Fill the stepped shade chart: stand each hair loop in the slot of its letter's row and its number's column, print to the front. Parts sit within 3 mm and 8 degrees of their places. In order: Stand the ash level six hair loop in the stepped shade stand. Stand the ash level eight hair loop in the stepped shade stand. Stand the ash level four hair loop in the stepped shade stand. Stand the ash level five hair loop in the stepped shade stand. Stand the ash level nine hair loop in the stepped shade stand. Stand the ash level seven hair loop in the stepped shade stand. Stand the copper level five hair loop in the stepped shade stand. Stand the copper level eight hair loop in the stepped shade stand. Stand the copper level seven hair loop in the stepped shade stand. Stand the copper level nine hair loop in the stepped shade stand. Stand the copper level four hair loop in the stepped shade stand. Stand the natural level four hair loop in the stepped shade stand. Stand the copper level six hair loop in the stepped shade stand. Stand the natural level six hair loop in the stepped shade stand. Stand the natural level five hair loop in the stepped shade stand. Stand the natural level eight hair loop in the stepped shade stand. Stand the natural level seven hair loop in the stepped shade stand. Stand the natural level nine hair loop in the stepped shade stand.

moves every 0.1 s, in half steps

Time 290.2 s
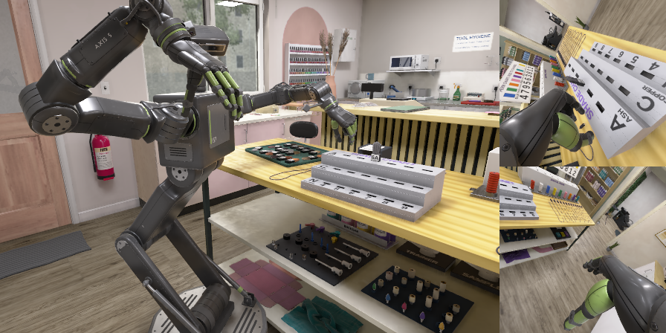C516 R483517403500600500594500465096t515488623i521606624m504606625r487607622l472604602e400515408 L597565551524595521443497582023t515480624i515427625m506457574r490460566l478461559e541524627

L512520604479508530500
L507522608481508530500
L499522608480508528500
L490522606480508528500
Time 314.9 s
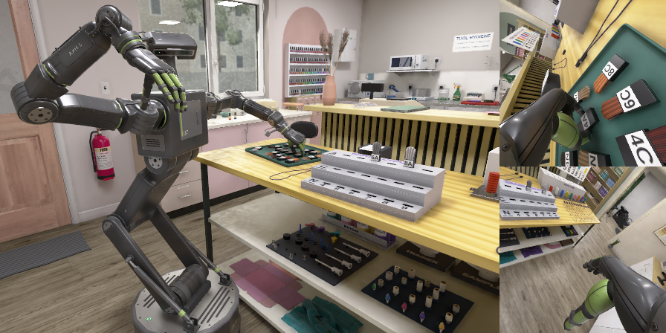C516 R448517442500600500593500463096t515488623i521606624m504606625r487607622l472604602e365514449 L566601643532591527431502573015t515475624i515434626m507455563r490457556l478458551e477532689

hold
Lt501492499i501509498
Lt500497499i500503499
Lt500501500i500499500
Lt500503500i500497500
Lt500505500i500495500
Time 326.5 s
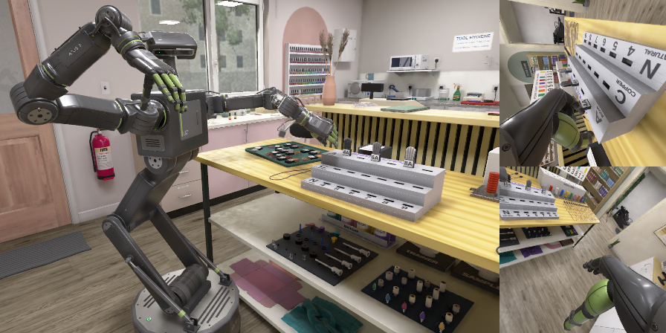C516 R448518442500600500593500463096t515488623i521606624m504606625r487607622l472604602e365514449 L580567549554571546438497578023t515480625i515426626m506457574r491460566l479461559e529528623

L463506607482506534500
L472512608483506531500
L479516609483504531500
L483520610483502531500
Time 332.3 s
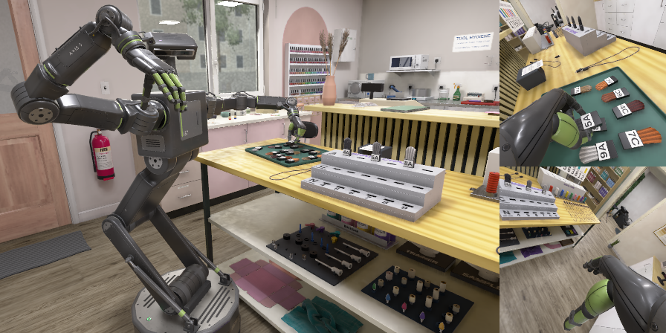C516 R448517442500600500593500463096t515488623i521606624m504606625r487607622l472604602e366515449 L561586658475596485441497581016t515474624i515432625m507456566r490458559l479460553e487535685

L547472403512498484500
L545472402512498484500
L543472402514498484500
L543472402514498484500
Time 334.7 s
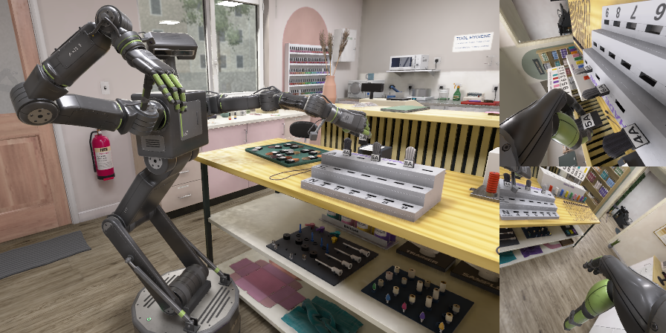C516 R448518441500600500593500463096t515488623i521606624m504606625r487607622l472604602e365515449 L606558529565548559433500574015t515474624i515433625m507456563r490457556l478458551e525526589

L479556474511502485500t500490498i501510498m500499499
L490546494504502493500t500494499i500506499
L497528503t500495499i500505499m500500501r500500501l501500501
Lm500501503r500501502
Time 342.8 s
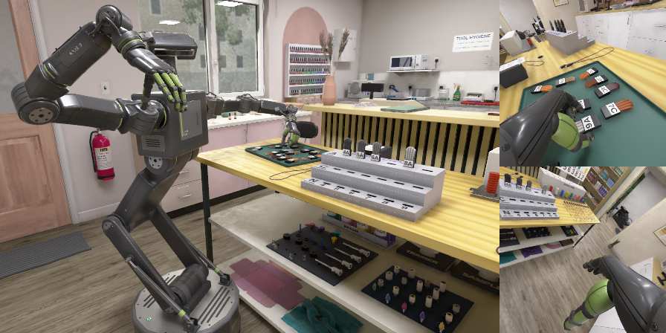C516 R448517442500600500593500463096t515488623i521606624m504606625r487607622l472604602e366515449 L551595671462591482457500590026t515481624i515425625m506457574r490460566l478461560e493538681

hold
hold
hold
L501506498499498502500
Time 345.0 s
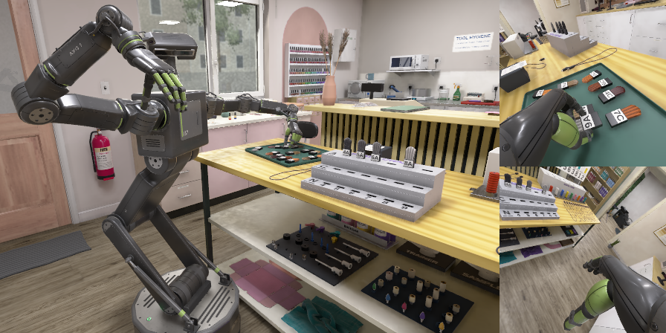C516 R448517443500600500593500463096t515488623i521606624m504606625r487607622l472604602e366515449 L554594667465592482456501590016t515476625i515434626m506456568r490460561l479460555e493538681

L535446427499500480500r500499499l500499499
L540454415500500477500
L542460408502500475500
L542464408502500475500t500493499i501507499m500499499
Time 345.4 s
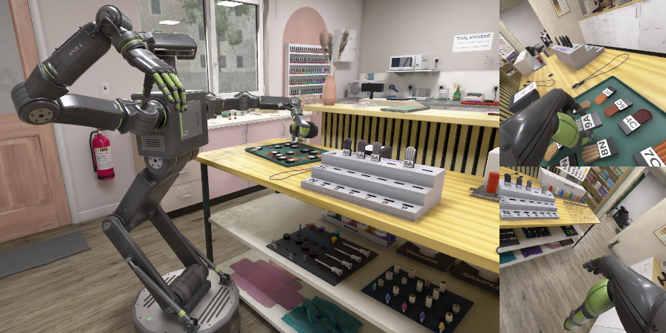C516 R448517442500600500593500463096t515488623i521606624m504606625r487607622l472604602e366515449 L564583647484597483458509590016t515476625i515434626m506456568r490459560l478459554e491536682

L542466407502498475500t500494499i500506499
L542468407503498472500
L542470407505498472500
L541472405505496472500t500493499i501507498r500500499
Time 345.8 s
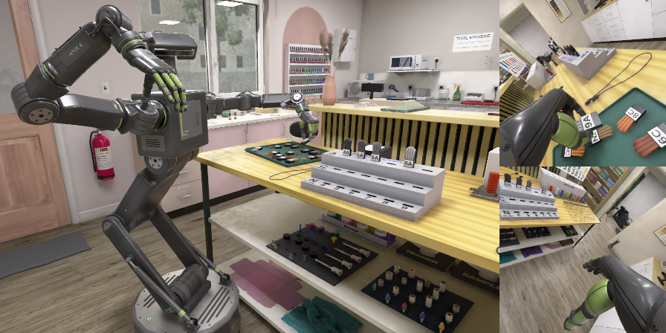C516 R448517442500600500593500463096t515488623i521606624m504606625r487607622l472604602e366515449 L575577626504599486459514590016t515476625i515433626m506456567r490459560l478459554e495535680

L541472405505496472500t500494499i501506499e530492480
L540472407507494471500t500493498i501507498
L540472407509494471500t500493499
L540474405509494473500t500492498i501508498
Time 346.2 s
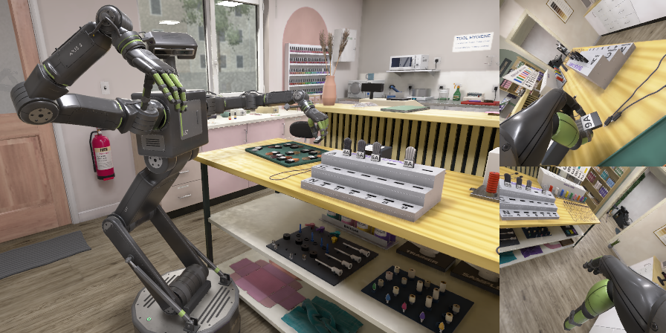C516 R448517442500600500593500463096t515488623i521606624m504606625r487607622l472604602e366515449 L585571606525597493459517589016t515476625i515434625m506456567r490459559l478459554e502534674

L541474405511494472500t501491498i502509498m500500499r499499499l500500499
Re500502500 L541476405513494472500t501489498i501510498m500500498r499499498l500499498e548486446
L539476403513494472500t501488497i501511497m500500497e549484440
L537476404513494472500i501512496r500499498l500499498e548484432
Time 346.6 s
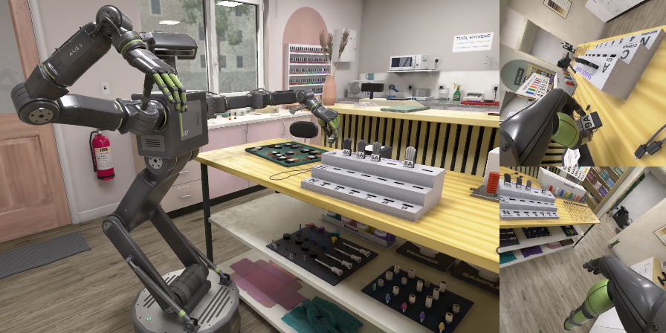C516 R448517442500600500593500463096t515488623i521606624m504606625r487607622l472604602e366515449 L595565584544590504458517589015t515475624i515434626m506456564r490458557l478458552e513532662

L537476404515494471500t501488497
L537476404515494471500i502512497m500499499
L537478404516494473500
L536480406518494473500
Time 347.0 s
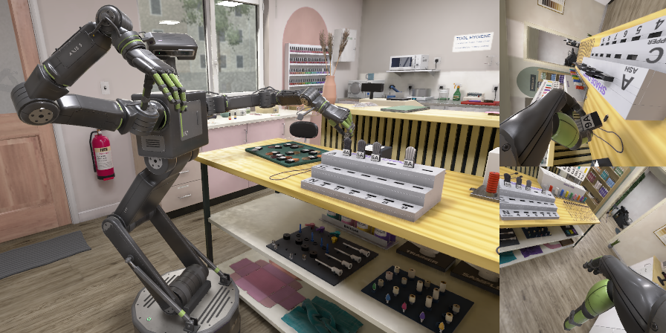C516 R448517442500600500593500463096t515488623i521606624m504606625r487607622l472604602e366515449 L605560563561578516458515590016t515475624i515434625m506455563r490457556l478458551e524529643

L529482414516494475500
L523486428513494480500
L511492462508496490500
L502496491
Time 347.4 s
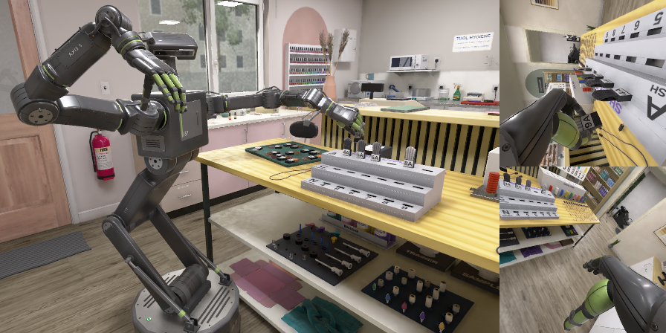C516 R448518441500600500593500463096t515488623i521606624m504606625r487607622l472604602e366515449 L609558550568569524457512589016t515475624i515434625m506455563r490457556l478458551e528528626

Lt501490498i502510497
Lt501493499i501507498
L499500504t501495499i501506499m500501502r500500501l501501501
Lr500501502l501501502
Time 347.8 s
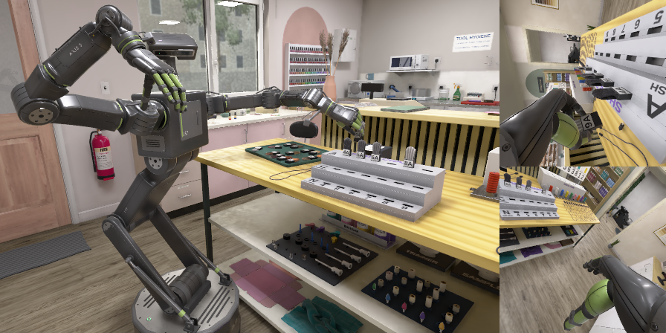C516 R448517442500600500593500463096t515488623i521606624m504606625r487607622l472604602e366515449 L609558550569569524457512589016t515476624i515434625m506455564r490457557l478459552e528528626

L499500504t500494499m500501503
hold
hold
hold
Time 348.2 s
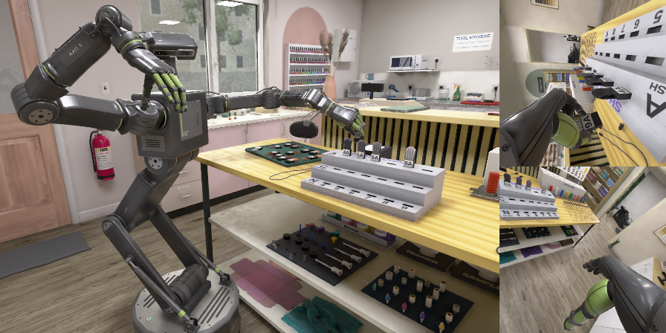C516 R448517442500600500593500463096t515488623i521606624m504606625r487607622l472604602e366515449 L609558551569569524457512589016t515476624i516434626m506456566r490458558l479459553e528528627

B501498501
B505492504
B511484508
L499500496 B517475513
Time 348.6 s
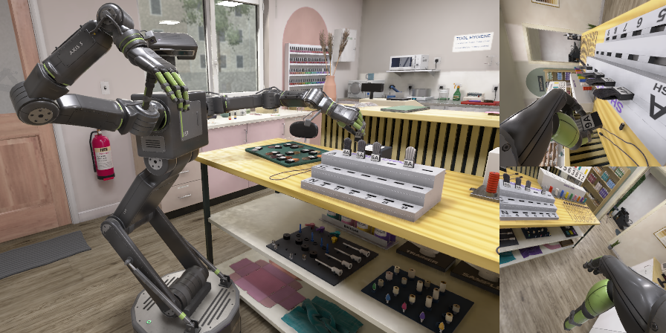C516 R451517438500600500594500465096t515488623i521606624m504606625r487607622l472604602e368515444 L610557550568569525455513589016t515476624i516434626m506456566r490458558l479459553e528528624

L502502491502500500500 B523468516
B528461520
L501500496 B531455523
B534451525
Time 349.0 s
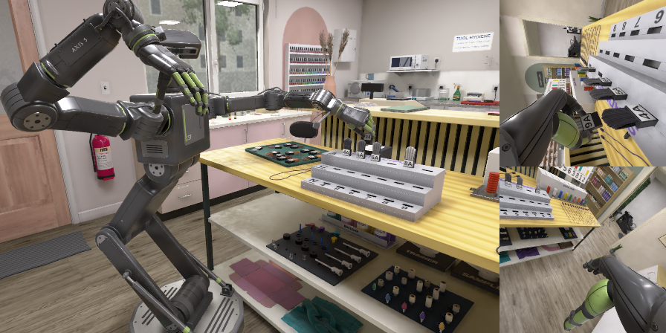C516 R463517421500600500595500470096t515488623i521606624m504606625r487607622l472604602e380515422 L616558541567568529451512586016t515476624i516434626m506456566r490458558l479459553e530528611

B537449526
B538447527
B538446528
B538447528
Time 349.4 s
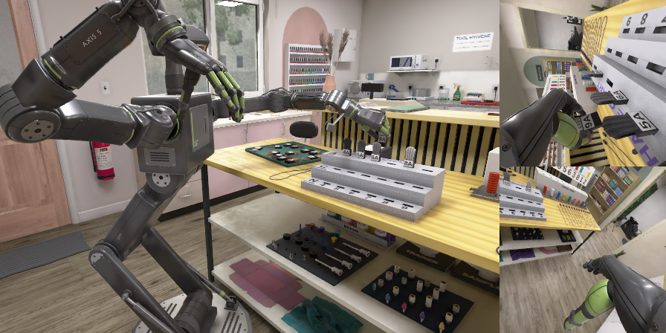C516 R485518394500600500598500479096t515488623i521606624m504606625r487607622l472604602e400515391 L626558528564568535443512581016t515476624i516434626m506456566r490458558l479459553e533528592

B537449527
B534452525
B530457522
B526463519
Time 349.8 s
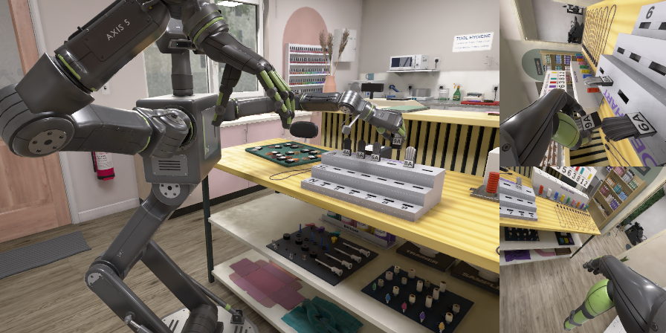C516 R505518375500600500599501486096t515488623i521606624m504606625r487607622l472604602e420515365 L635558518561569540437511577016t515476624i516434626m506456566r490458558l479459553e537528576

B522469515
B516477512
B510485508
B505493504
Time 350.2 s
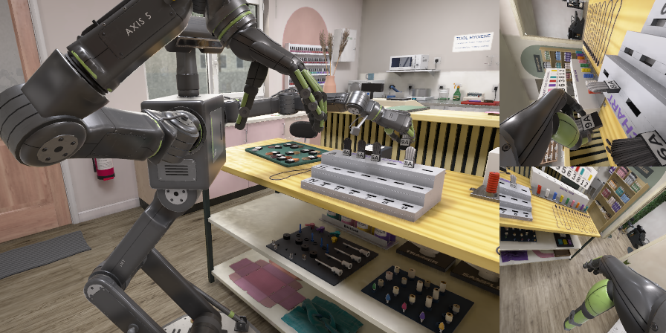C516 R513518367500600500599501489096t515488623i521606624m504606625r487607622l472604602e431515352 L639558515560569542434511575016t515476624i516434626m506456566r490458558l479459553e540528568

hold
hold
Lt501494499i500506498m500500501r500500501l500500501
hold
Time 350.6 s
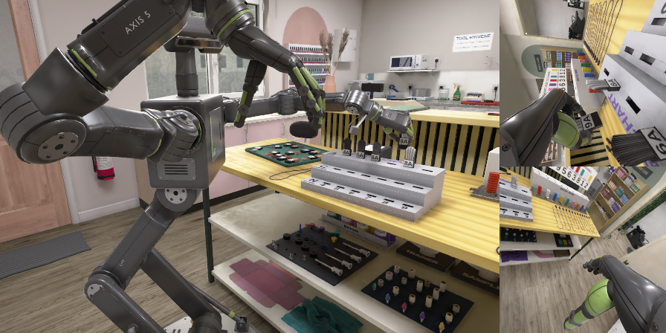C516 R513517368500600500599500489096t515488623i521606624m504606625r487607622l472604602e431515352 L638558516560568542434512574016t515476624i515434625m507456566r490458559l478459553e540528567

hold
L500500500
hold
hold
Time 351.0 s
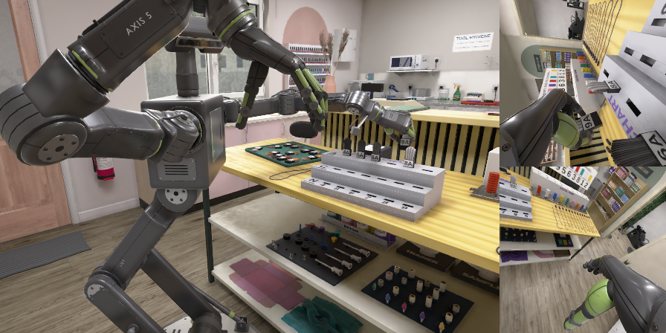C516 R513518367500600500599500489096t515488623i521606624m504606625r487607622l472604602e432515352 L639558515560568542434512574016t515476624i515434625m507456567r490458559l478459554e540528567

hold
L500482492503500497500
L504470476509500496500
L516476448520502491500
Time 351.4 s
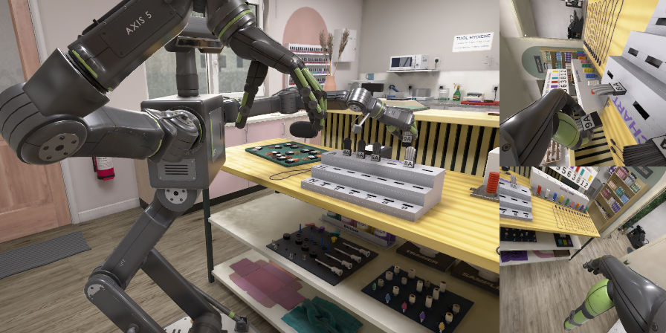C516 R513517367500600500599500489096t515488623i521606624m504606625r487607622l472604602e432515352 L640554512561565545435509575016t515476624i515434625m507456567r490458559l478459554e541527564

L525492421528502487500
L529506406527500485500t500493499
L526516402525498483500t500492499i501508499m500500499r500500499
L503530415517496485500t500491498i501509498m500500498l501500499e510514404
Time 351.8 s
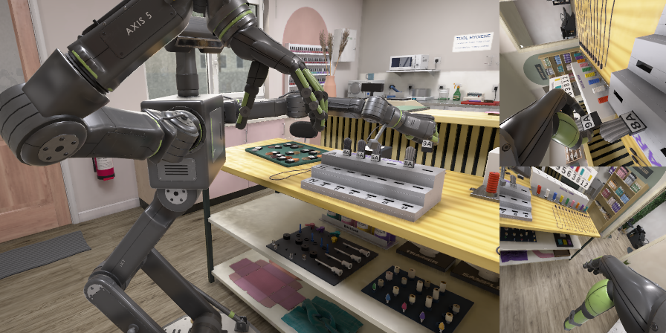C516 R513518367500600500599500489096t515488623i521606624m504606625r487607622l472604602e432515352 L646556491567548557435501576016t515475625i515434625m507456566r490458559l478459554e547528541

L479542435509496487500t501490498i502510498r500499498l500500498
L479546468504496491500t501491498m500499498r500499498l500499498
L490544494t500495499i501506498l500500499
L499524504m500500501r500500501l501500501
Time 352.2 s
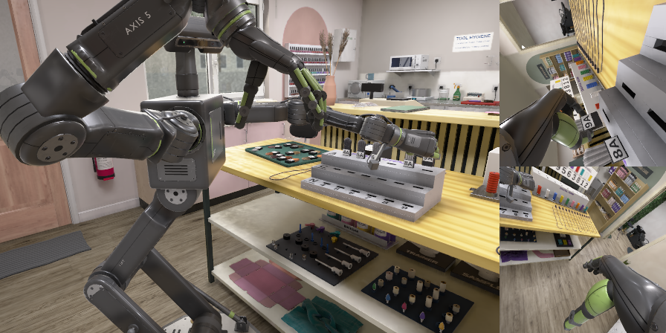C516 R513517367500600500599500489096t515488623i521606624m504606625r487607622l472604602e432515352 L643565485568543560433502574016t515476624i516434625m507455564r490457557l478459552e548533533

L500506502500500498500t500494499r500501501
Lm500501502
hold
hold
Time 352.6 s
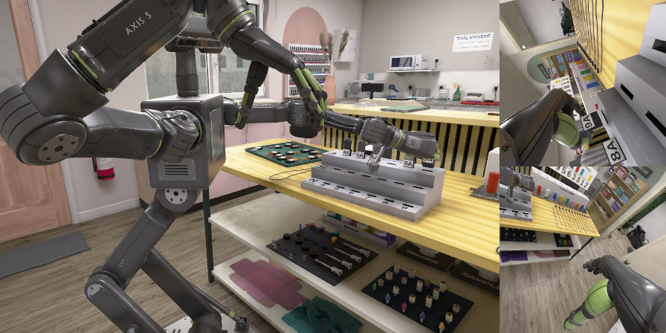C516 R513518367500600500599500489096t515488623i521606624m504606625r487607622l472604602e432515352 L644566485568542560433503574016t515476625i515434625m507456566r490458558l479459553e548534533

hold
L497496505
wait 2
L499496502
hold
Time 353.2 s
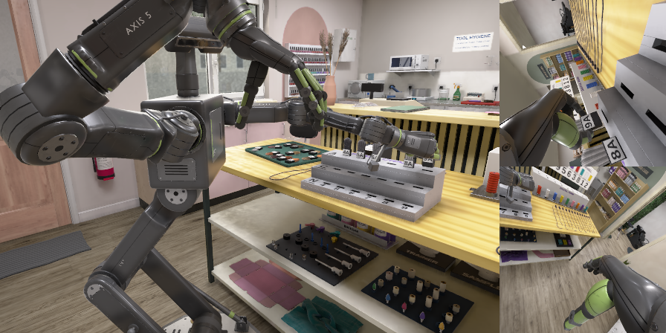C516 R513518367500600500599500489096t515488623i521606624m504606625r487607622l472604602e432515352 L644566485568542560433503574016t515476625i515434625m507456566r490458558l479459553e548534533

hold
L498500500
L496504501502498501500
L496508499
L498510499502498500500
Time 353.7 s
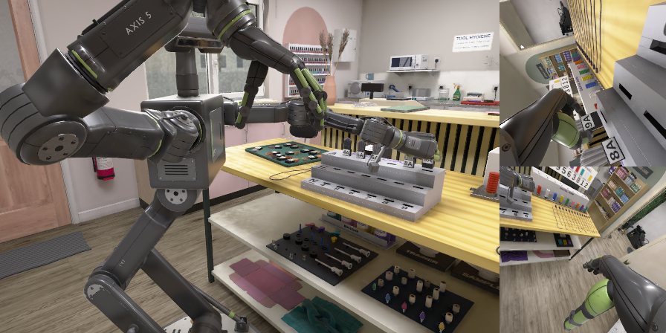C516 R513517367500600500599500489096t515488623i521606624m504606625r487607622l472604602e432515352 L643567484567542561432501574016t515476625i515434625m507456566r490458558l479459553e548534532

L499510502
L499508502
L499508502
L497508503
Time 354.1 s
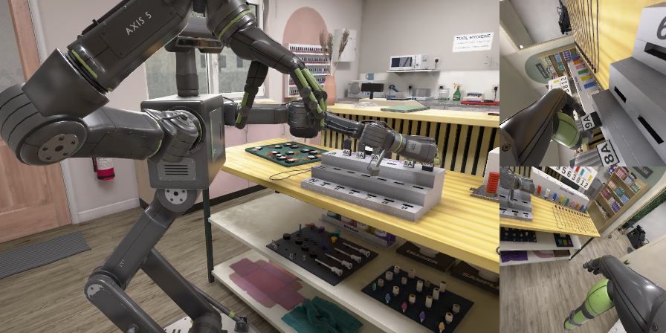C516 R513517367500600500599500489096t515488623i521606624m504606625r487607622l472604602e432515352 L643569484567542562432501573016t515476625i515434625m507456566r490458558l479459553e548536531

L497508503
L499510502
L499510502
L499506502
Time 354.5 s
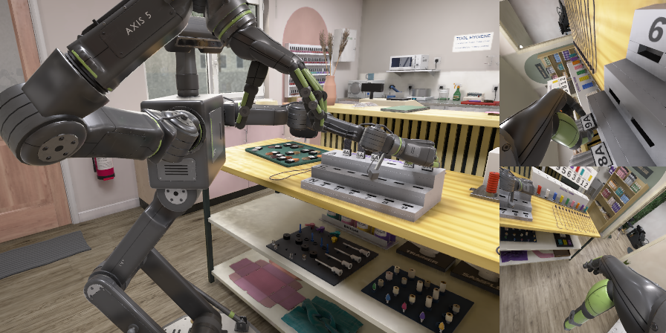C516 R513518367500600500599500489096t515488623i521606624m504606625r487607622l472604602e432515352 L643572484567542562432501573016t515476625i515434625m507456566r490458558l479459553e548537531

hold
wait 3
Lt500496499i500504499r500500501
Lt500499500i500501500r500500501
Lt500501500i500499500r500500499
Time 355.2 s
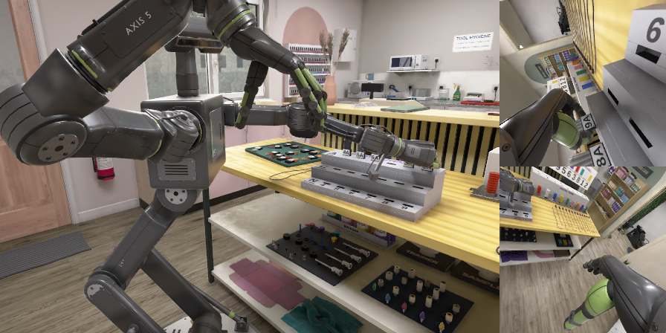C516 R513517367500600500599500489096t515488623i521606624m504606625r487607622l472604602e432515352 L643572484567542562432501573016t515476625i515434625m507456566r490458559l479459553e548537531

Lt500503500i500497500r500500499
Lt500504500i500496500
hold
Li500497500m500500503r500500502l500501502
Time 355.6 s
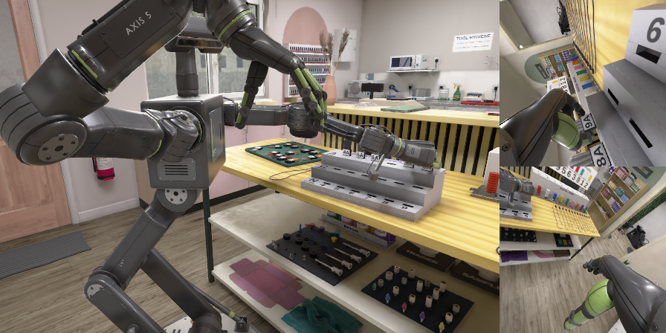C516 R513518367500600500599500489096t515488623i521606624m504606625r487607622l472604602e432515352 L643572484567542562432501573022t515480625i515430625m507456566r490458558l479459553e548537531

Li500498500m500500505r500501505l500500503
L494494500t500499500i500498500m500500506
L484484494498498499500m500500505r500501505l500500503
L474466488495494495500r500501503
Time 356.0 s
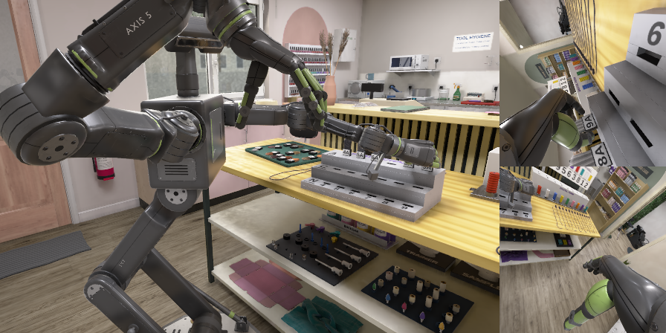C516 R513518367500600500599500489096t515488623i521606624m504606625r487607622l472604602e432515352 L642571484567542562432502573023t515480625i515427625m507456572r490459563l478459556e548537531

L467442492489490490500r500500502
L463426508482484486500l500501501e501470518
L463428541479480481500e499470544
L462442570477478481500t500501500i500499500r500500501e496480565
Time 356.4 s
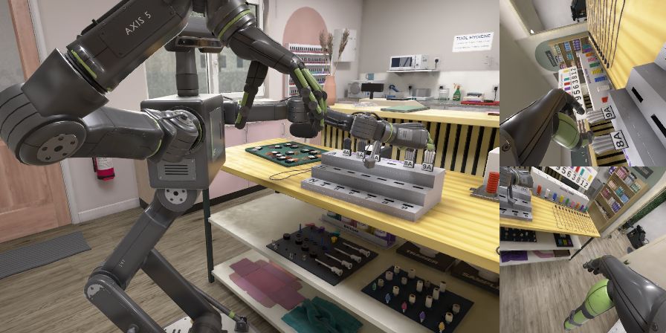C516 R513518367500600500599500489096t515488623i521606624m504606625r487607622l472604602e432515352 L634557485565542564425518564023t515479625i515427625m507456574r490460565l478460558e548531537

L464458592477478481500l501500501e493492576
L464472600477476481500e489502577
L464480602477476481500t500501500l500500501e485508576
L464482602479476481500l500501501e480506575
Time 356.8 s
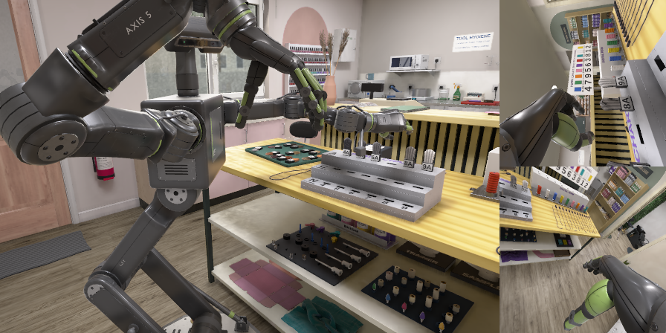C516 R513517367500600500599500489096t515488623i521606624m504606625r487607622l472604602e432515352 L626550506560545566420539546024t515480625i515426625m507456574r490460566l479460559e545531555

L465486604479476483500e478508568
L465488604477474483500e474510569
L465490606477474483500e471512565
L465490606479474483500e469512564
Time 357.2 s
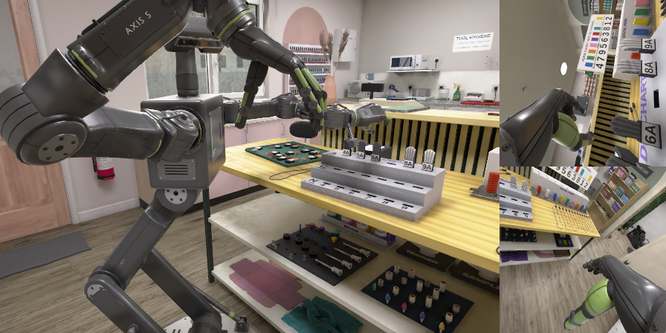C516 R513517367500600500599500489096t515488623i521606624m504606625r487607622l472604602e432515352 L619548525555548568420555526025t515481625i515426625m507456574r490460566l479461560e539532570

L465494606479474483500e464512561
L465494604479476483500e462510559
L463496605480476485500e459508556
L461496603478474485500e456508555
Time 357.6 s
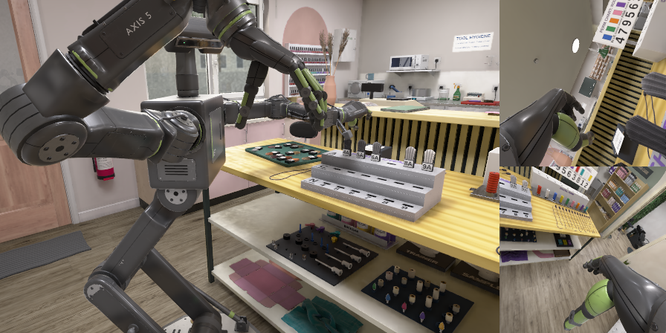C516 R513517367500600500599500489096t515488623i521606624m504606625r487607622l472604602e432515352 L610547551548553570427568499025t515481625i515426625m507456574r490460566l479461560e530535584

L458498602477474483500e453510551
L458502600480474485500e454506547
L456504600480472485500
L453506599480472485500
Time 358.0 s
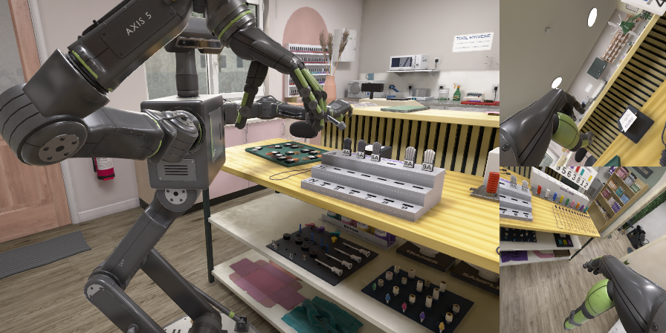C516 R513518367500600500599500489096t515488623i521606624m504606625r487607622l472604602e432515352 L600547573541559569439574473025t515481625i515426625m507456574r490460566l479461560e519536595

L453508597479474483500
L452510595481474484500
L449512592481472484500
L447514590480472485500
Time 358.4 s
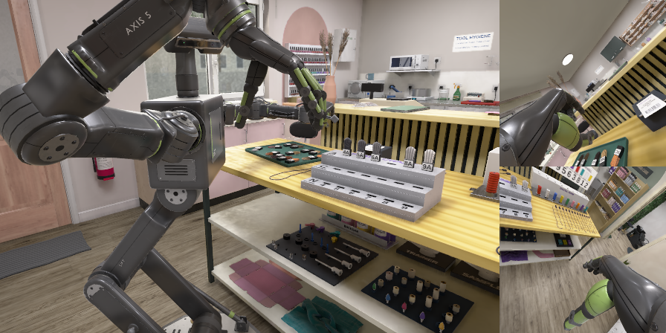C516 R513517367500600500599500489096t515488623i521606624m504606625r487607622l472604602e432515352 L589550594536565568457575451025t515481625i515426625m507456574r490460566l479461560e506538603

L447516590480472485500
L446518588481472484500
L443520585481472484500
L443522583481472484500
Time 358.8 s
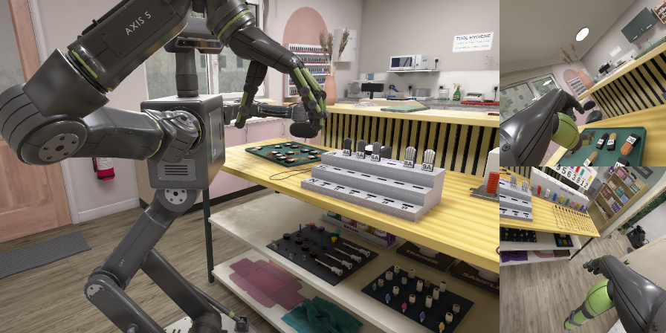C516 R513517367500600500599500489096t515488623i521606624m504606625r487607622l472604602e432515352 L577554613530570564478571433025t515481625i515426625m507456574r490460566l479461560e493537609

L442524581481472484500
L442524579481472484500
L441526577481472484500
L441528575483472484500
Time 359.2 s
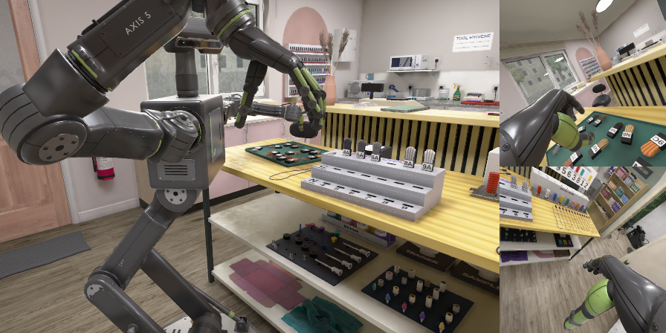C516 R513517368500600500599500489096t515488623i521606624m504606625r487607622l472604602e432515352 L563560631527575560502562421025t515481625i515426625m507456574r490460566l479461560e481534612

L440528573483472484500
L440530571483472482500
L442530571483472482500
L441530569483472484500e459494502
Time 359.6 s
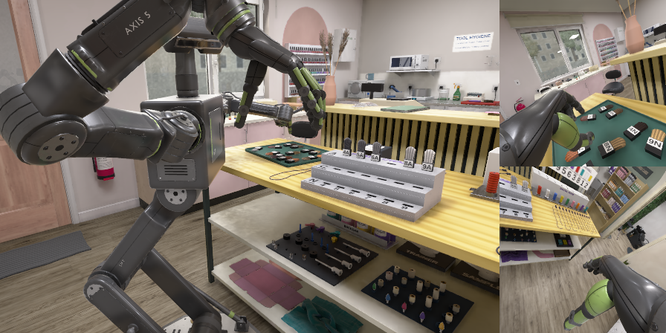C516 R513517368500600500599500489096t515488623i521606624m504606625r487607622l472604602e432515352 L550567647525579556528549417025t515481625i515426625m507456574r490460566l479461560e470531613

L441528569483472484500e463500501
L443528568483472484500
L443530566485470481500
L443530566485470481500
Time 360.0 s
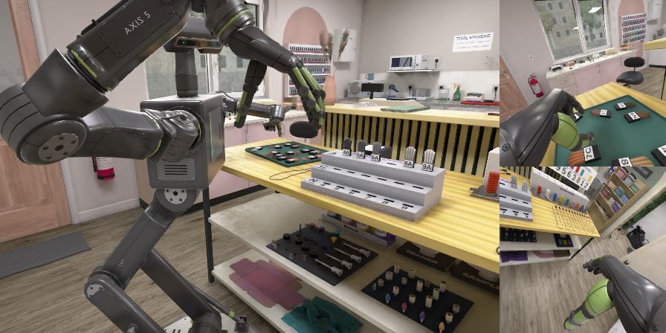C516 R513517368500600500599500489096t515488623i521606624m504606625r487607622l472604602e432515352 L538573660525582551548536420025t515481625i515426625m507456574r490460566l479461560e463530613

L445530566485472481500
L444530564487472481500
L444530562487472481500
L447534559487472481500
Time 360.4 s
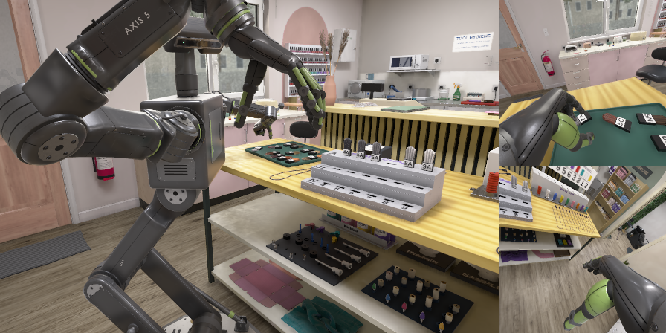C516 R513517368500600500599500489096t515488623i521606624m504606625r487607622l472604602e432515352 L523582676527584547571516432025t515481625i515426625m507456574r490460566l479461560e458530613

L450540554487472481500
L457544542489476482500
L472544526493484489500
L487536512497492495500
